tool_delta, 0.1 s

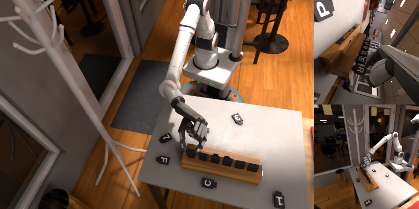R 26 906 441, -22 37 -90, 95 -11 -28, 17, tips 20 40 176, 22 92 178, 10 64 89, -14 61 79, -31 59 72. Base. Camera 1900, -11 79 60, 99 13 0

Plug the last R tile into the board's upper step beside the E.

R506499502500500501485t503517495i503482494m500500500r500500499l501499501 B500500500
